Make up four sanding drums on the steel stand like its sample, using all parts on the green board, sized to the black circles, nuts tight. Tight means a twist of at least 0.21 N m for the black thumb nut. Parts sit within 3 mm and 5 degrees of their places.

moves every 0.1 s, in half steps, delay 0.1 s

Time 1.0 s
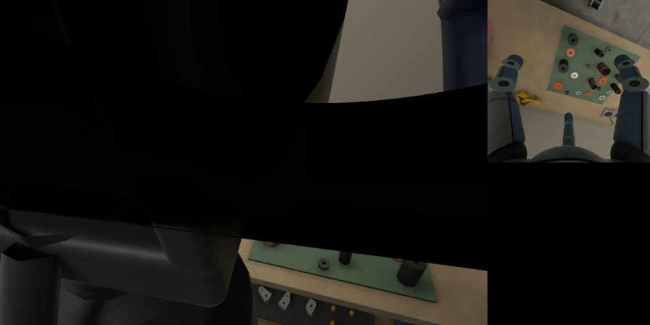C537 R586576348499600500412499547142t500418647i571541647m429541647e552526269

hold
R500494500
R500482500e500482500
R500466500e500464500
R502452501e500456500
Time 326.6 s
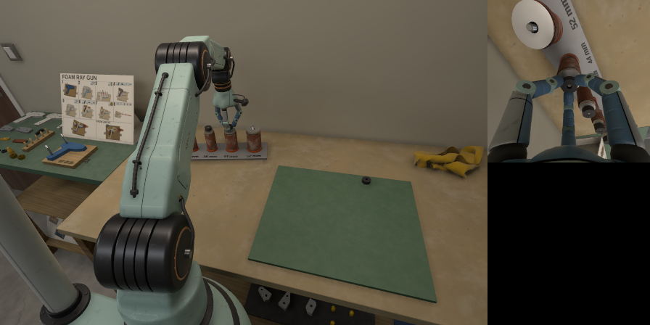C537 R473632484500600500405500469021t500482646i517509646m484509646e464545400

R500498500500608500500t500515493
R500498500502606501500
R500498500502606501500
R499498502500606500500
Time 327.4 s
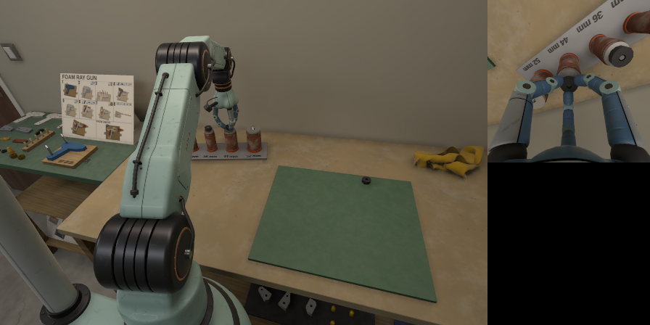C537 R473632483500600500474500596021t500482646i517509646m484508646e464546400

R499498502500606500500
R499498502500606500500
R501498503502606501500
R501498503503606499500
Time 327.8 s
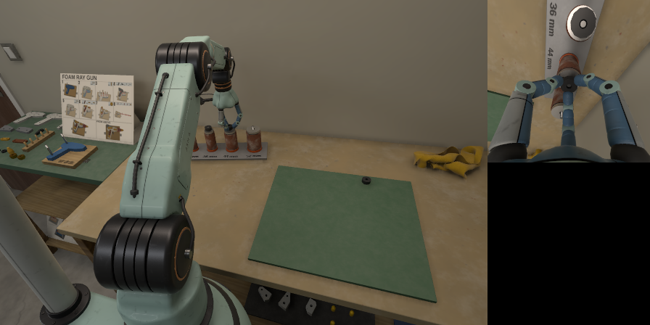C537 R473633483500600499552501585021t500482646i517509646m484508646e464546400

R501498503501606498500t500515492m519492490
R501498503502606501500
R501498503502606501500
R501498503500606500500
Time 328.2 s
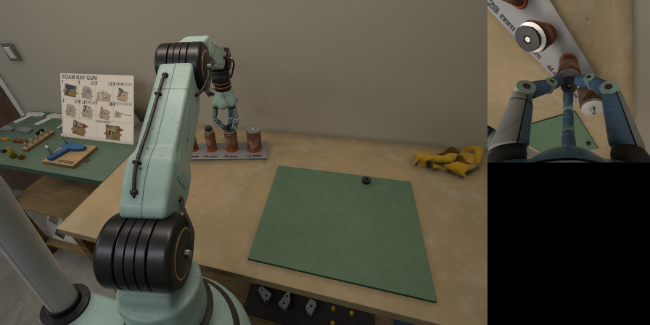C537 R473633483500600500598500521021t500482646i516509646m484508646e464546400

R501498503500606500500
R502498501503606499500
R502498501503608499500
R502498501500608500500
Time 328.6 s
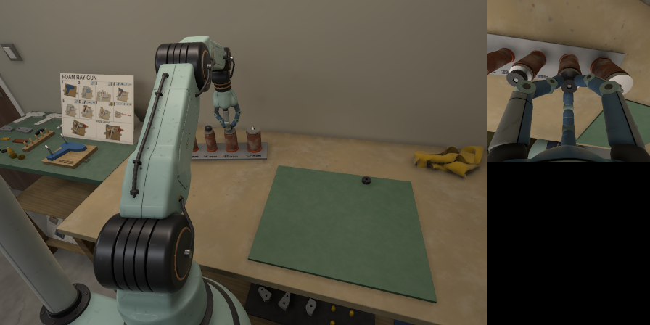C537 R473633483500600500583500444021t500482646i516509646m484508646e464546400

R502498501500608500500
R503498499502600501500
R503498499502562501500
R502498501500522500500
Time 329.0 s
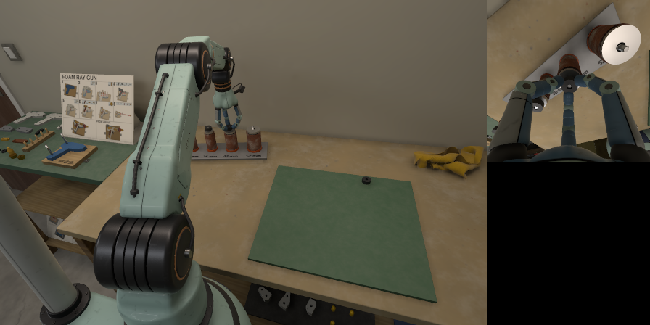C537 R473633484500600500518500402021t500482646i516509646m484509646e464546400

hold
hold
R501498498501496498500t500511495i484491492m516493492
R501500498501494498500t500504499i494497498m505498498
